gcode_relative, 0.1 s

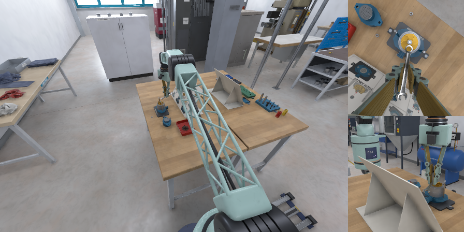R 1116 -119 156, -1 1 -100, 89 45 -1, 12. Camera 60 181 857, 70 -25 -67, -34 -94 0

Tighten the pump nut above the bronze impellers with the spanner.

G91 G1 X0.9 Y0.3 Z-0.6 A-0.2 B0.3 C0.4 S6.3
